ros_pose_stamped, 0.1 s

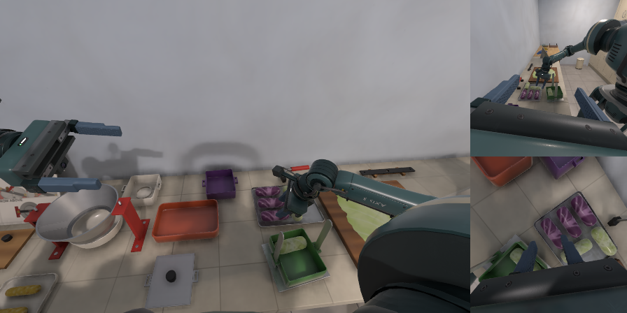R 396 -336 116, 36 13 -92, 71 -68 18, 47. L 451 60 418, -30 -94 -15, -92 33 -22, 110. Base. Head -25 38. Camera 107 -37 626, 71 -33 -62, -42 -91 0
right_pose: {position: {x: 0.3955, y: -0.3362, z: 0.1157}, orientation: {x: 0.895, y: 0.400, z: 0.196, w: 0.013}}
right_gripper: {position: 0.0474}
left_pose: {position: {x: 0.4507, y: 0.0599, z: 0.4179}, orientation: {x: 0.375, y: -0.661, z: 0.439, w: 0.480}}
left_gripper: {position: 0.1100}
base: {forward: 0.0000, left: 0.0000, turn_left: 0.000}
head: {pan: -0.438, tilt: 0.666}

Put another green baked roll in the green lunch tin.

right_pose: {position: {x: 0.4055, y: -0.3486, z: 0.1141}, orientation: {x: 0.924, y: 0.324, z: 0.201, w: 0.014}}
left_pose: {position: {x: 0.4509, y: 0.0599, z: 0.4177}, orientation: {x: 0.375, y: -0.660, z: 0.439, w: 0.480}}
base: {forward: -0.0001, left: 0.0003, turn_left: 0.000}
